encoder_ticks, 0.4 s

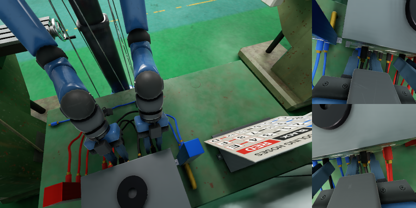R joints -23 26 83 -3 -77 25, 654 16 185, 50 15 -85, 1 -98 -17, 30. L joints -6 19 92 5 -81 10, 652 131 185, 50 -15 -85, 0 -99 17, 29. Torso joints 806. Base. Camera 764 126 667, -48 12 -87, 29 96 -4
1785,2341,2988,2011,1171,2335,30,1975,2269,3100,2107,1130,2160,29,806,0,0,2048

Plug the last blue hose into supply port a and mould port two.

1781,2313,3082,1994,1098,2361,30,1968,2243,3183,2088,1077,2197,29,806,1,0,2048
